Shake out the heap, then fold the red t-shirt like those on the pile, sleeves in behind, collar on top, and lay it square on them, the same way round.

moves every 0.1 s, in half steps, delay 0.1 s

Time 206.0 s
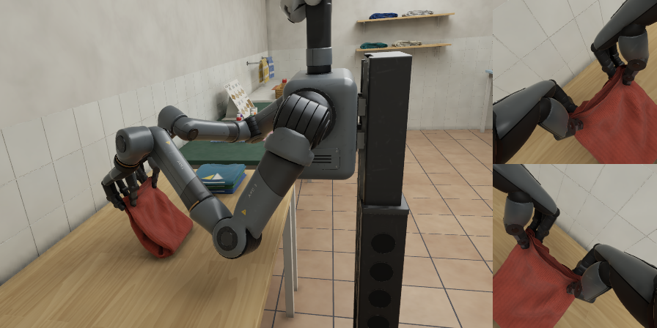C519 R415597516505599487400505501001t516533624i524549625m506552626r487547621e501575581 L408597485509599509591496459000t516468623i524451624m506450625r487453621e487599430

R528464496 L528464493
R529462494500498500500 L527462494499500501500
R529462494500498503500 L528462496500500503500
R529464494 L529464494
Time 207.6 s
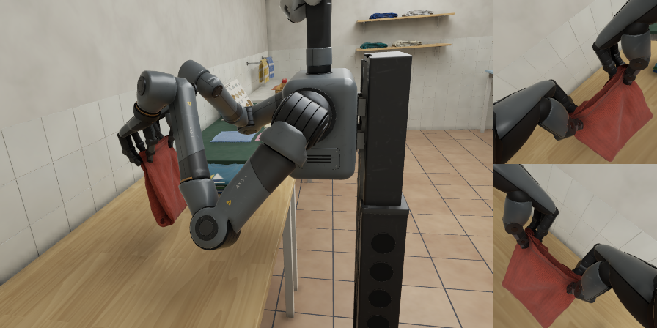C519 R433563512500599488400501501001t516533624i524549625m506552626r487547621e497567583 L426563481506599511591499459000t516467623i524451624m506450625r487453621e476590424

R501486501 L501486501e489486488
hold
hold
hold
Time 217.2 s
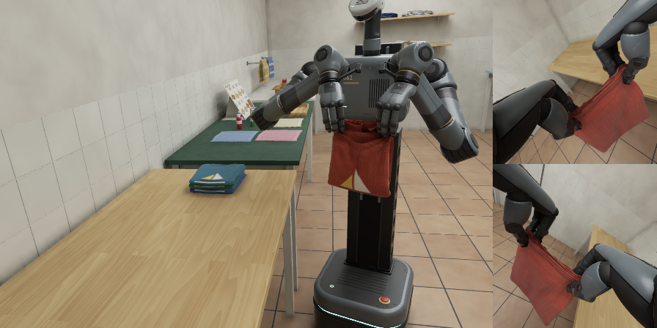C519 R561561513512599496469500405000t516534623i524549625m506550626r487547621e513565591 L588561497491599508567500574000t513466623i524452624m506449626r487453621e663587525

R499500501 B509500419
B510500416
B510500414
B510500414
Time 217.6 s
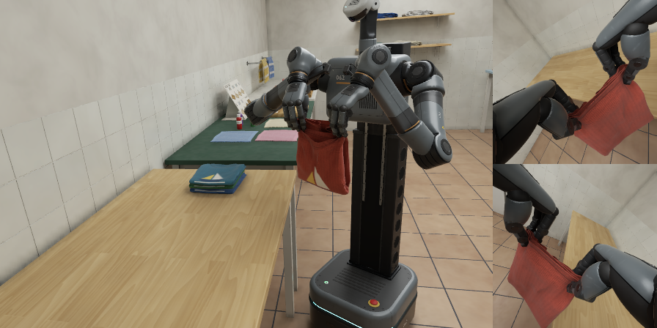C519 R535561528511599494448500415000t516534623i524549625m506551626r487547621e507565615 L558561506493599510583500556000t513466623i524452624m506449626r487453621e637587516

B510500412
B510500413
B511500414
B511500415
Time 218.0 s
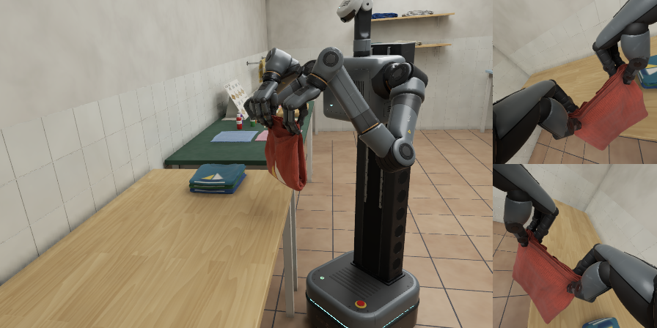C519 R512561550509599491428500430000t516534623i524549625m506551626r487547621e506565641 L529561523496599511594500534000t513466623i524452624m506449626r487453621e608587513

L500500500 B510500417
B509500422
B509500427
B508500432
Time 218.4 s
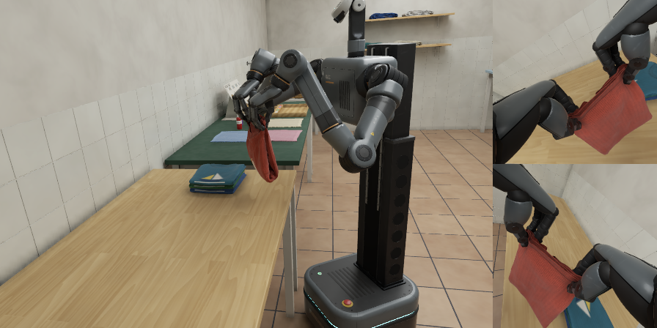C519 R495561575507599489414500449000t516534623i524549625m506551626r487547621e511565665 L506561545499599512599500512000t513466623i524452624m506449626r487453621e580587517

B507500437
B507500445
B507500452
R501498499 L503500497 B505500460
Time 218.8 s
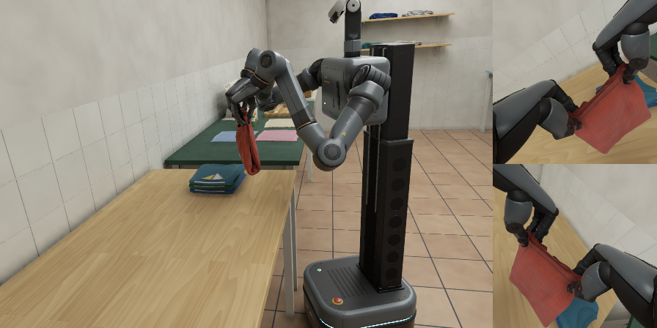C519 R488561596505599488406500465000t515534623i524549625m506551626r487547621e520565683 L492561564501599512600500494000t513466623i524452624m506449626r487453621e560587524

L501500496 B504500467
L503498497 B503501477
R503500497 B503501485
L501500496
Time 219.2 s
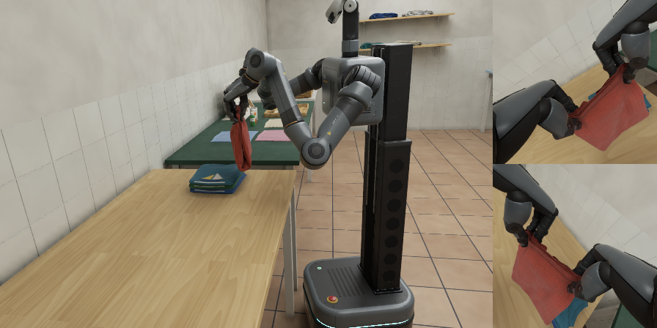C519 R485561607504599488404500473000t515534623i524549625m506551626r487547621e525565692 L487561575502599512599500485000t513466623i524452624m506449626r487453621e549587530

hold
hold
hold
L501498501
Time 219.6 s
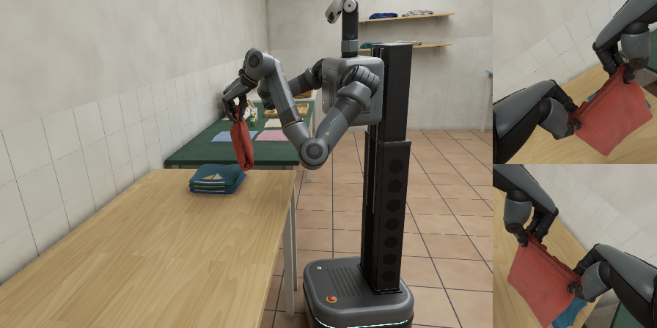C519 R485561607504599488403500474000t515534623i524549625m506551626r487547621e526565693 L486561575502599512599500484000t513466623i524452624m506449626r487453621e548587530

hold
hold
hold
hold
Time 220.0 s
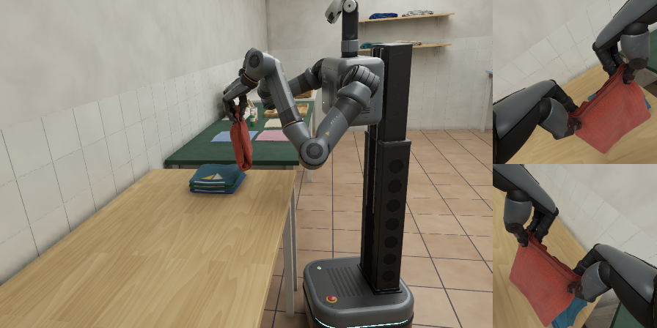C519 R485561607504599488404500474000t515534623i524549625m506551626r487547621e526565692 L486561575502599512599500485000t513466623i524452624m506449626r487453621e548587530

hold
B500500500
hold
hold
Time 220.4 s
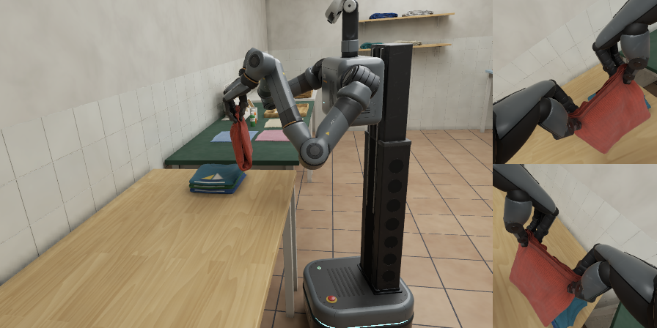C519 R485561607504599488404500474000t515534623i524549625m506551626r487547621e526565692 L487561575502599512599500485000t513466623i524452624m506449626r487453621e548587530

hold
hold
hold
R496500499499496501500 L500500500500496500500e502498491
R489500498499492501500 L499502499500492503500e505494483
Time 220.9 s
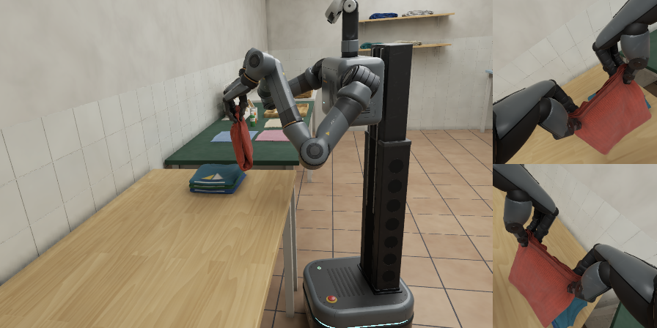C519 R485561607504599488404500474000t515534623i524549625m506551626r487547621e526565692 L487561575502599512599500485000t513466623i524452624m506449626r487453621e548587530

R481502497499488504500 L498502496499488504500e506494478
R478502494498484506500 L498502496500486506500e507494480
R477502496498484506500 L497502497500486506500e507492480
R477502496496484504500 L497502497499486504500e506490478
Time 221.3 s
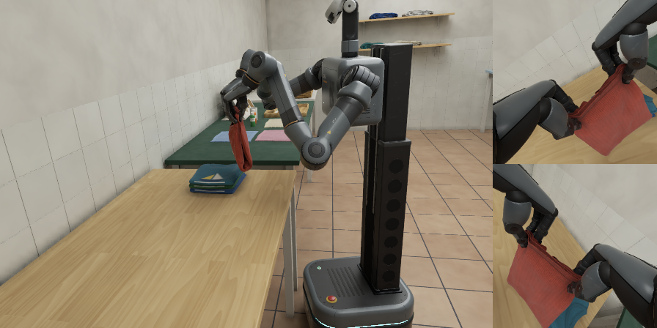C519 R481562606502599487406497465000t515535623i524549625m506551626r487547621e526566693 L486561575498599512600503493000t513465623i524452624m506449626r487453621e549585526

R477502496496484504500 L497502497500484506500e505490480
R476502494498484506500 L497502497500484506500
R477502493498482506500 L497504497500484506500e504494490
R477502493498482506500 L496502499499484504500
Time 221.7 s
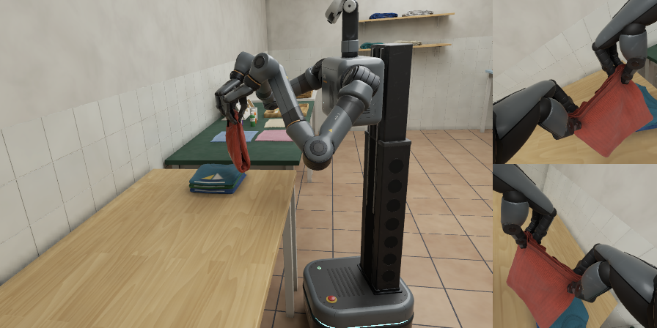C519 R476562605500599486411493454000t515535623i524549625m506551626r487547621e526566694 L485562574493599511600507505000t513465623i524452624m506449626r487453621e550584523

R478502494498484506500 L496502499499486504500
R478502494496484504500 L496504499500486506500
R477502493496484504500 L496504499500484506500
R478502491499484504500 L497502500499484504500
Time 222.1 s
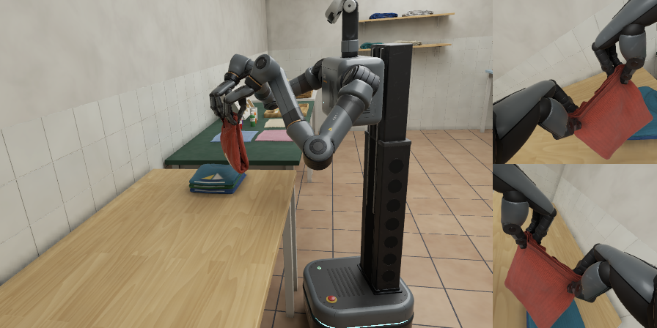C519 R471563604498599484418489443000t515535623i524549625m506551626r487547621e527566694 L484563574488599510598511516000t513465623i524452624m506449626r487453621e551583522

R478502491497482503500 L496502502499484504500
R478502491495482503500 L496502502499484504500
R477502493496484504500 L496504502498486506500
R477502493496484504500 L497502503498486506500
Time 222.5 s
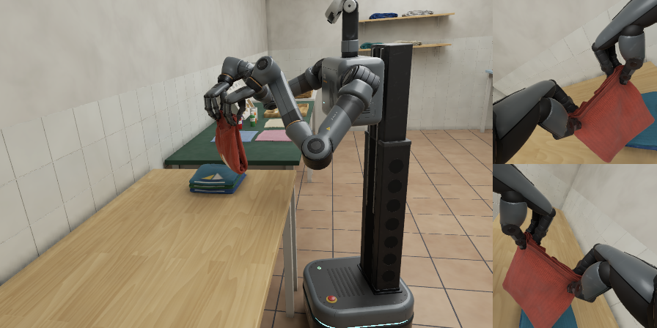C519 R466563601498598481427486433000t516535623i524549625m506551626r487547621e526566693 L482563574483598507595514528000t513465623i524452624m506449626r487453621e549583523

R480502490495482503500 L496502502499484504500
R480504490495482503500 L495502503499484504500e487490502
R478504491496484504500 L493504505496484504500e485470481
R478502491496484504500 L495504503496484504500e484448464
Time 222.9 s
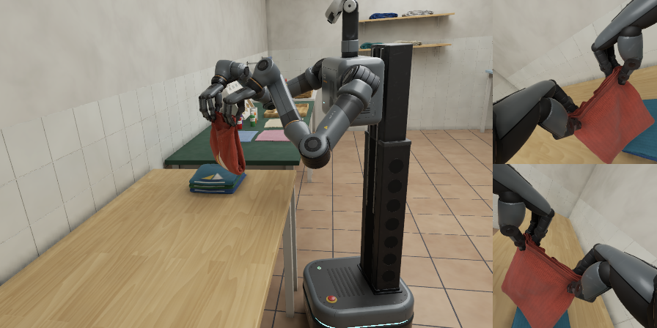C519 R461564599498598478436482425000t516535623i524549625m506551626r487547621e525565691 L481564574479598504590518539000t513465623i524452624m506449626r487453621e548582523

R478500489495484503500 L495502503499486504500e483438458
R481502488496484502500 L496502502499486504500e482434463
R480502490497484503500 L495502503497484503500e480430469
R478502491496482504500 L493504502499484504500e483430474
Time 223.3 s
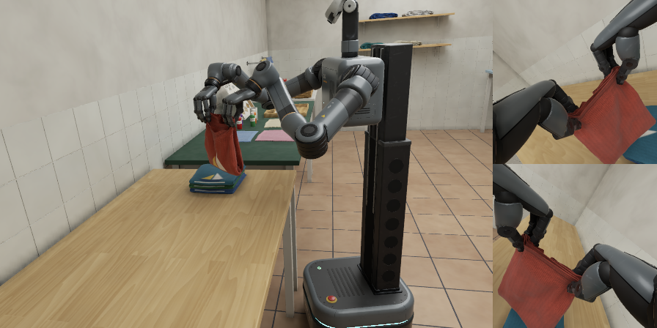C519 R457565597499597475446478419000t516535623i524549625m506551626r487547621e523564688 L480565575475597499584522549000t513465623i524452624m506449626r487453621e544569515

R480502490495482503500 L492504503499486504500e483428480
R481504488495484503500 L493502502497486503500e481426488
R481502488495484503500 L495502503497484503500e480422493
R480502490496484502500 L493502505497484503500e479428503
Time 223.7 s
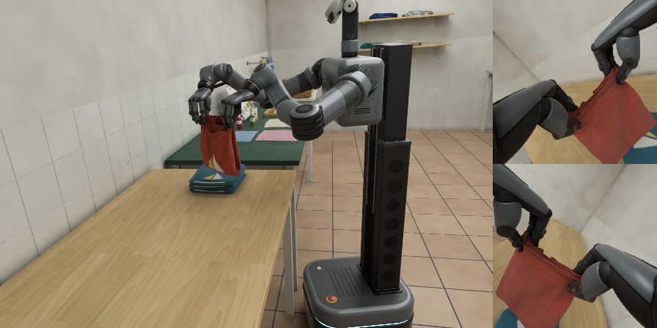C519 R452566595500596472458474413000t516535623i524549625m506551626r487547621e521562684 L478565576472596494577526558000t513465623i524452624m506449626r487453621e540553511

R480502490494484500500 L490502505496484502500e478428510
R481500488494482500500 L492502503496484502500e480430514
R480502490496484502500 L492504503497486503500
R481502488495484503500 L493502505497486503500
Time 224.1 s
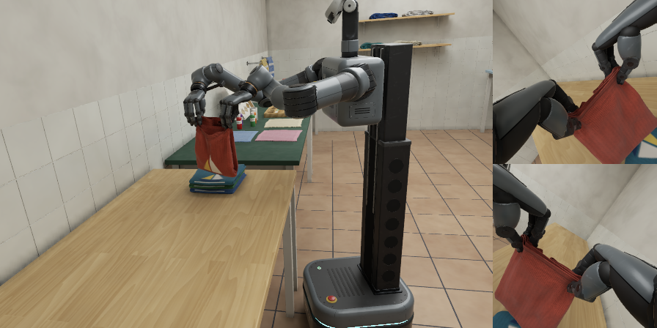C519 R448566592503595468469471409000t516535623i524549625m506551626r487547621e519559678 L476566576471595488569529566000t513465623i524452624m506449626r487453621e535538513

R479502487495484503500 L492504506496484504500e483420525
R479502487496484502500 L490500505496484504500e485418529
R481502488496482502500 L490500505496484502500e486442531
R481502488496484502500 L492502506496484502500e485458535
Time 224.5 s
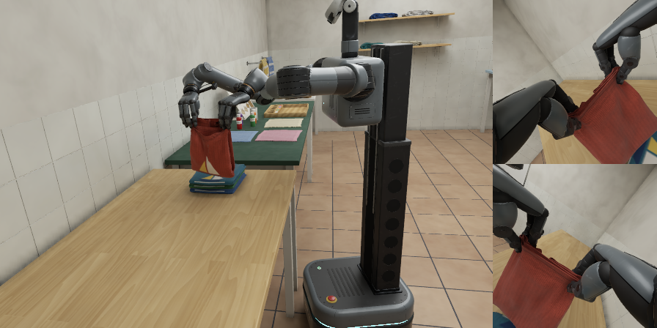C519 R444567589506594465481467408000t516535623i524549625m506551626r487547621e517554671 L473567577470594482559533573000t513465623i524452624m506449626r487453621e531525518

R482502487496484502500 L490502505497486503500e488466532
R485500490496486502500 L490502505497488503500e489470530
R490500491496490502500 L495502506497490503500e490476529
R493500493497492500500 L498502506499492501500e493484523
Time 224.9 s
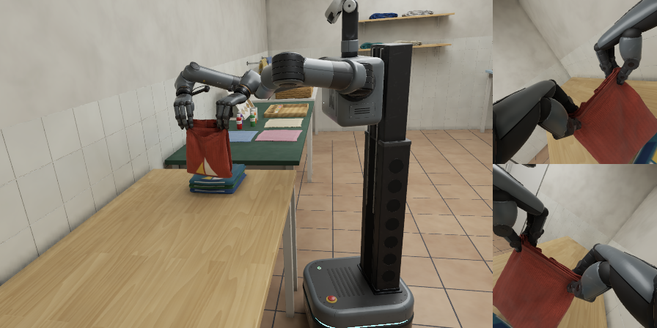C519 R440567586509592463492464407000t516535623i524550625m506551626r487547621e515545660 L471567578470593476550536579000t513465623i524452624m506449626r487453621e529517525

hold
hold
hold
hold
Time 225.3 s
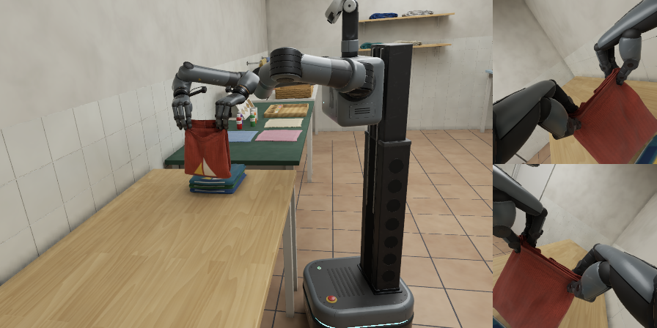C519 R439567585511592462496462407000t516535623i524550625m506551626r487547621e515538654 L471568578471592474547537580000t513465623i524452624m506449626r487453621e528515528

hold
R500500500
hold
hold
hold
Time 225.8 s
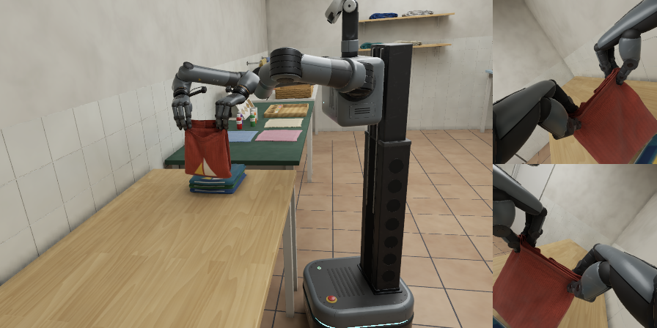C519 R439568585511592462496462407000t516535623i524550625m506551626r487547621e515538654 L471568578471592475547537580000t513465623i524452624m506449626r487453621e528515528

hold
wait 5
R499502499497502500500 L500502497496500502500
R498506496493504502500 L498506493492500503500e498498506
R498512493490506502500 L498512493490500505500e496490513
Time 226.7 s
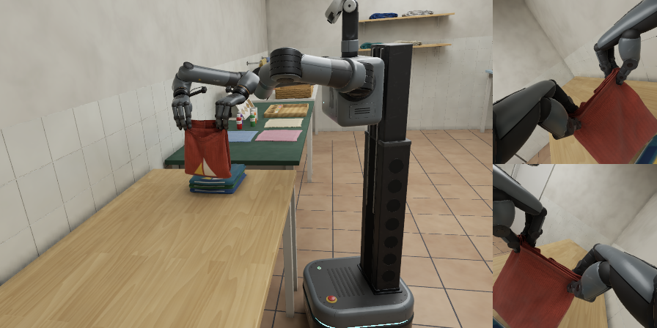C519 R439568585510592461495462408000t516535623i524550625m506551626r487547621e515538654 L470568578470592473547538580000t513465623i524452624m506449626r487453621e528515528

R498516493489508501500 L500516497489500506500e495486517
R500520497487508499500 L501520499488500508500e493490523
R500522500486506501500 L503524503489500506500e492494525
R502526504487504502500 L505526507490500505500e490496529
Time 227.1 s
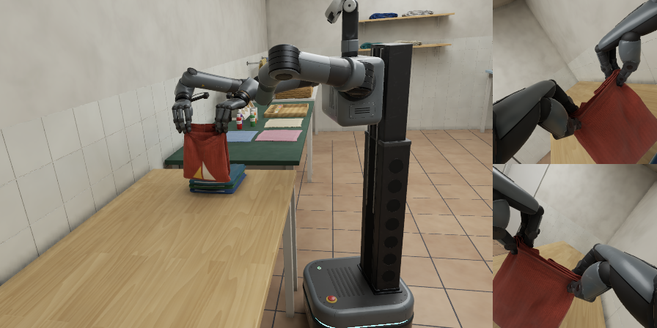C519 R438571583507588454491455411000t516535623i524550625m506551626r487547621e516548659 L470571577466588466544547577000t513465623i524452624m506449626r487453621e527513532

R500526508490502502500 L503524508490500505500e490496529
R502522513492498500500 L503516511e492498525
R504514514 L505510515e494498519
R504510517497498500500 L507508519e494498522
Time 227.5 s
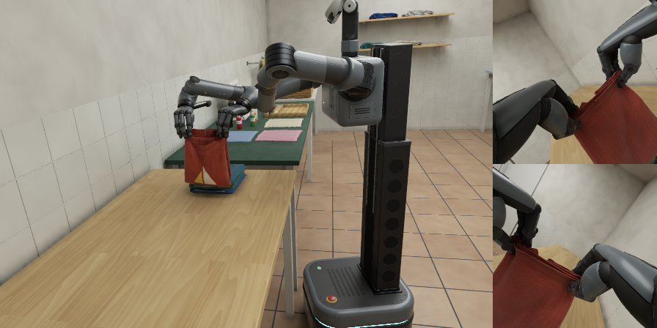C519 R439576585506585447490448415000t516535623i524550625m506551626r487547621e517555663 L470576578463584460542553573000t513465623i524452624m506449626r487453621e525512538

R505506521500496500500 L507506522e494496524
R506504527500496500500 L507504528e494494527
R506504529500496500500 L507502531e495494530
R506504532 L507502531e495494533
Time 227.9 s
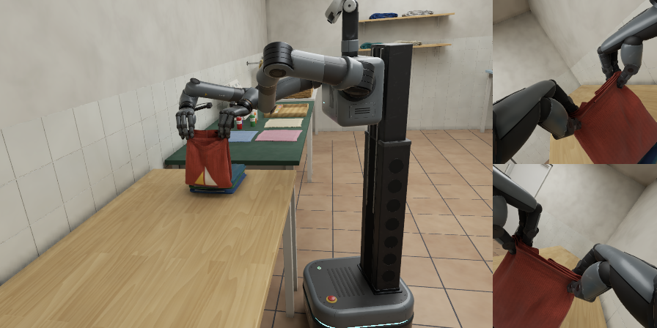C519 R440578589507584446492447416000t516535623i524550625m506551626r487547621e518557666 L471577583464584461542553574000t513465623i524452624m506449626r487453621e523511543

R508502534500496500500 L507504531e496488537
R507504531 L507506528e498490536
R506506529500496500500 L509506526e499490534
R506506527 L507506525e499494531
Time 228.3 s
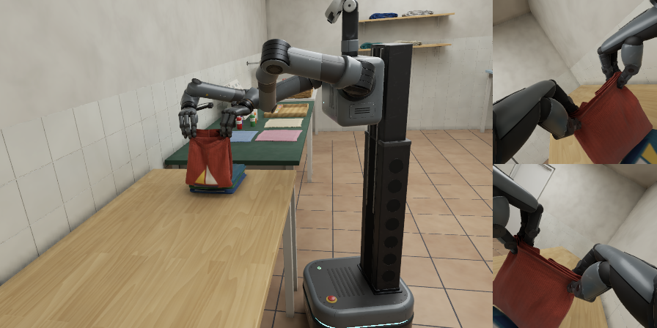C519 R441579596508584446493447416000t516535623i524550625m506551626r487547621e519560671 L473578589464584461542553574000t513465623i524452624m506449626r487453621e523509551

R506508527 L507506525e499494531
R506510527501498499500 L507508525e500494530
R506508527 L507510525e502494531
R506510524 L506510524e502496531
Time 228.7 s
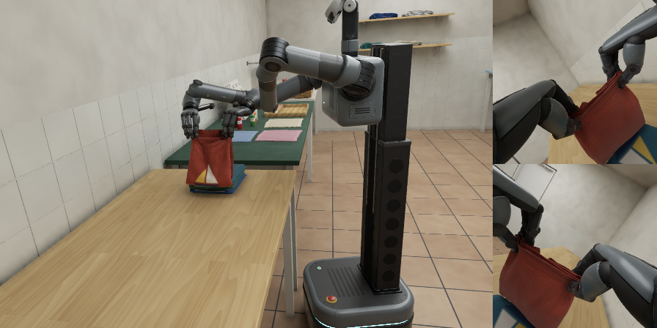C519 R442581601509584447495447415000t516535623i524550625m506551626r487547621e520562674 L474580595464584461543553574000t513465623i524452624m506449626r487453621e522508557

R506510524501496501500 L507510522e502496528
R504510525 L507510522e502496528
R504512525 L506512524503500500500e503498530
R506514524501498499500 L505512521e504496528
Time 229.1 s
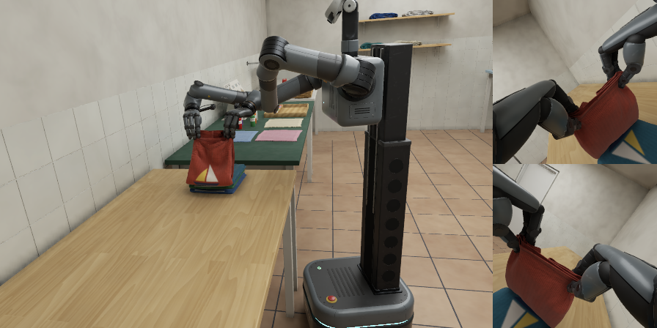C519 R443583607509585448496448415000t516535623i524550625m506551626r487547621e521563677 L475583600464584461543553574000t513465623i524452624m506449626r487453621e523507564

R505512521 L507512519e504496525
R502508515 L505508515e504496522
R503506511500498500500 L503506511e505494521
R502502507
